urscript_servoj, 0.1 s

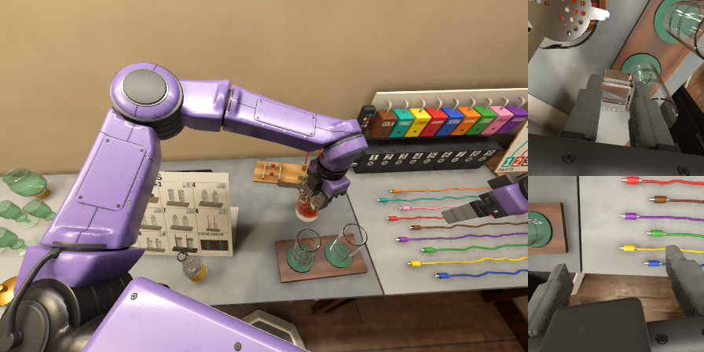R joints 141 71 45 108 -48 -89 22, 504 -337 1118, 21 15 -97, 57 -82 0, 94. L joints 117 13 66 95 90 86 1, 459 -10 1059, 0 1 -100, -71 -70 -1, 29. Torso joints 826. Base. Head 20 51. Camera 122 26 1536, 59 21 -78, 34 -94 0
servoj([2.4601, 1.2471, 0.7825, 1.8889, -0.8363, -1.5462, 0.3763]) # right
rq_move(0) # right
servoj([2.0337, 0.2278, 1.1483, 1.6520, 1.5759, 1.5055, 0.0243]) # left
rq_move(175) # left
set_torso([0.826])
set_base([0.000, 0.000, 0.0000])
set_head([0.3478, 0.8886])

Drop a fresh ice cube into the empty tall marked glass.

servoj([2.4597, 1.2474, 0.7827, 1.8885, -0.8358, -1.5455, 0.3753]) # right
servoj([1.9858, 0.0194, 1.2059, 1.5130, 1.5857, 1.5115, -0.1399]) # left
rq_move(202) # left
set_base([0.000, 0.000, 0.0003])
set_head([0.3463, 0.8886])
